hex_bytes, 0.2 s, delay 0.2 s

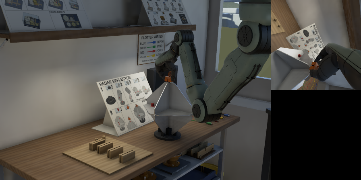R 169 336 1698, 27 87 40, -82 -1 58, 17, tips 21 31 148, 21 80 150, 8 54 76, -13 52 68. Base. Camera 651, 1 23 97, 100 -2 0

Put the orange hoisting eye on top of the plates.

801800804800800800FB7800800800800800800800800800800800800800800800
